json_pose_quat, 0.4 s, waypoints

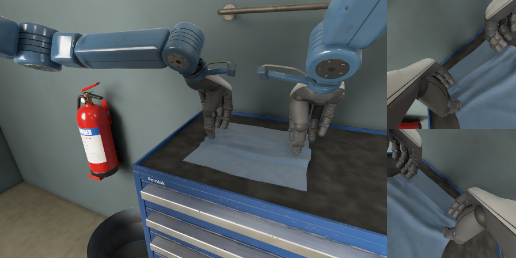R 666 -551 1002, 1 0 -100, 99 11 1, 43, tips 21 34 176, 29 99 178, 6 99 178, -18 100 173, -39 103 155. L 668 -328 1003, 1 -1 -100, -100 7 -1, 56, tips 21 -28 176, 29 -105 178, 6 -106 178, -18 -106 173, -39 -109 155. Camera 70 -561 1303, 80 42 -43, 45 -89 -4
{"right": {"position": [0.666, -0.551, 1.002], "rotation": [0.004, 0.668, 0.744, 0.005], "gripper": 0.043, "thumb": [0.021, 0.034, 0.176], "index": [0.029, 0.099, 0.178], "middle": [0.006, 0.099, 0.178], "ring": [-0.018, 0.100, 0.173], "little": [-0.039, 0.103, 0.155]}, "left": {"position": [0.668, -0.328, 1.003], "rotation": [0.001, -0.682, 0.731, -0.005], "gripper": 0.056, "thumb": [0.021, -0.028, 0.176], "index": [0.029, -0.105, 0.178], "middle": [0.006, -0.106, 0.178], "ring": [-0.018, -0.106, 0.173], "little": [-0.039, -0.109, 0.155]}}

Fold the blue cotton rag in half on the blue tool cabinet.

{"right": {"position": [0.665, -0.553, 0.979], "gripper": 0.036, "thumb": [0.021, 0.036, 0.176], "index": [0.029, 0.097, 0.177], "middle": [0.006, 0.100, 0.177], "ring": [-0.018, 0.098, 0.173], "little": [-0.039, 0.102, 0.155]}, "left": {"position": [0.667, -0.329, 0.980], "gripper": 0.057, "thumb": [0.021, -0.028, 0.177], "middle": [0.006, -0.105, 0.177]}}
